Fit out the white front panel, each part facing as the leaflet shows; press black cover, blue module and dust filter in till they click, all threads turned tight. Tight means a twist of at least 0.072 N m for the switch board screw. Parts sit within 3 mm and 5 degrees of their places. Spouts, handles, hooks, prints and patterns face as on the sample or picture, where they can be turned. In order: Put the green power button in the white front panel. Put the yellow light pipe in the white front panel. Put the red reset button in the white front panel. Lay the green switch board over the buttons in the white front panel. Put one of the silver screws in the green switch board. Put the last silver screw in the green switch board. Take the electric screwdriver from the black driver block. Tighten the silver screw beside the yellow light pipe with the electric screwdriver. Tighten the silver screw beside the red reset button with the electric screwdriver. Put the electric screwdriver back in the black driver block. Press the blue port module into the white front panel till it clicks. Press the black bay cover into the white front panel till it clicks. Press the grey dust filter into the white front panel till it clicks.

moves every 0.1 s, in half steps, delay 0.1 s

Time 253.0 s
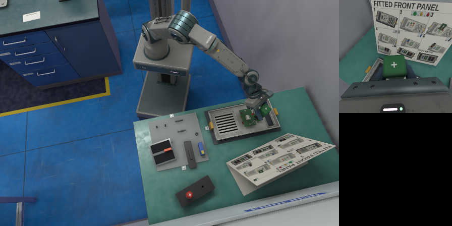C568 R611742344547571449426500432042e512658406

R502514498
hold
hold
hold
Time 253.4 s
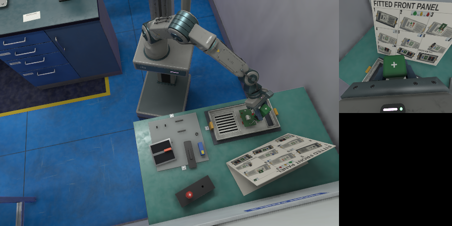C568 R611742344547571448426500432042e512658406

hold
R502514496
hold
hold
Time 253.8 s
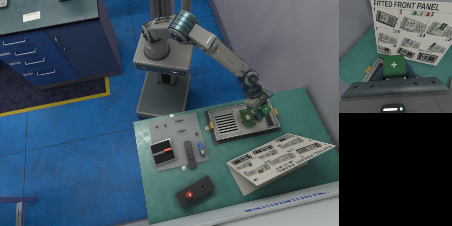C568 R611742344547571449426500432042e512658406

hold
hold
hold
hold
